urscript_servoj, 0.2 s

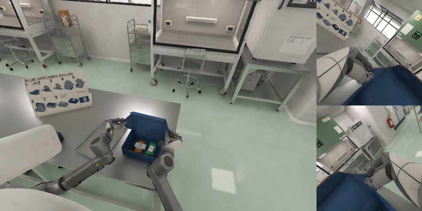R joints 11 17 -37 110 -39 -58 140, 647 -116 185, 79 54 -30, 56 -83 -3, 0, tips 17 41 134, 25 56 136, 6 56 136, -11 56 131. L joints 9 22 -33 112 -35 -55 139, 648 166 185, 78 -54 -30, -56 -83 3, 0, tips 17 -42 133, 24 -58 135, 7 -57 136, -12 -57 130. Torso joints 787. Base. Camera 83 -193 894, 72 19 -66, 28 -96 3
servoj([0.1914, 0.2916, -0.6496, 1.9132, -0.6859, -1.0172, 2.4362]) # right
rq_move(255) # right
set_thumb([0.017, 0.041, 0.134]) # right
set_index([0.025, 0.056, 0.136]) # right
set_middle([0.006, 0.056, 0.136]) # right
set_ring([-0.011, 0.056, 0.131]) # right
servoj([0.1531, 0.3823, -0.5813, 1.9550, -0.6029, -0.9521, 2.4189]) # left
rq_move(255) # left
set_thumb([0.017, -0.042, 0.133]) # left
set_index([0.024, -0.058, 0.135]) # left
set_middle([0.007, -0.057, 0.136]) # left
set_ring([-0.012, -0.057, 0.130]) # left
set_torso([0.787])
set_base([0.000, 0.000, 0.0000])

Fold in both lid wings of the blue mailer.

servoj([0.1909, 0.2916, -0.6486, 1.9133, -0.6851, -1.0169, 2.4367]) # right
set_index([0.025, 0.057, 0.136]) # right
set_middle([0.006, 0.057, 0.136]) # right
set_ring([-0.011, 0.057, 0.131]) # right
servoj([0.1532, 0.3810, -0.5816, 1.9552, -0.6032, -0.9528, 2.4190]) # left
rq_move(253) # left
set_thumb([0.017, -0.041, 0.133]) # left
set_index([0.024, -0.059, 0.135]) # left
set_middle([0.007, -0.059, 0.136]) # left
set_ring([-0.012, -0.059, 0.130]) # left
set_base([0.000, 0.000, 0.0001])
